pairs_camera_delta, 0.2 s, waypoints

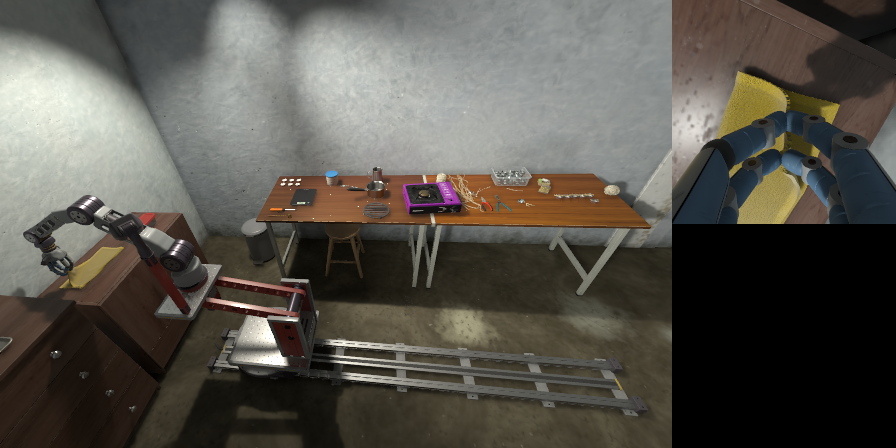R -1467 255 1567, 2 83 56, -96 17 -21, 0, tips 19 -2 147, 18 6 149, -18 5 147, -18 -10 148. Base. Camera 1213, -8 -77 -63

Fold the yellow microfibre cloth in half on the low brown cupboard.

position x=-23 y=+21 z=+5 rotation rx=-2.0 ry=-5.1 rz=-2.3 thumb thumb_x=+0 thumb_y=+30 thumb_z=-20 index index_x=+0 index_y=-44 index_z=-34 middle middle_x=+0 middle_y=-39 middle_z=-29 ring ring_x=+0 ring_y=+44 ring_z=-32
